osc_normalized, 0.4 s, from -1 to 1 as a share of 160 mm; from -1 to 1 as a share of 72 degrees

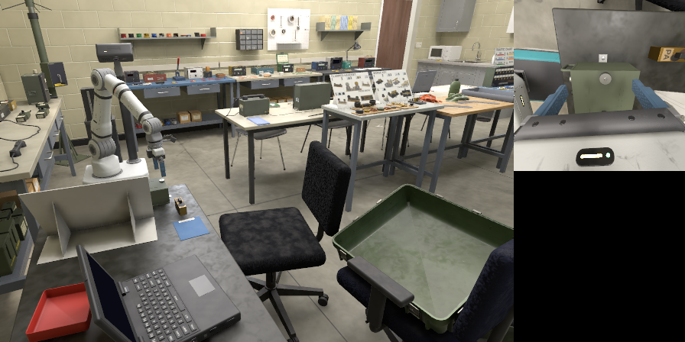R 440 267 834, 2 3 -100, 98 17 3, 110. Base. Camera 1983 175 1448, -86 34 -39, 37 93 -1

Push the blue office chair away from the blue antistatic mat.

[-0.160, -0.018, 0.244, 0.007, -0.078, 0.628, -1.00, 0.000, 0.000, 0.000]
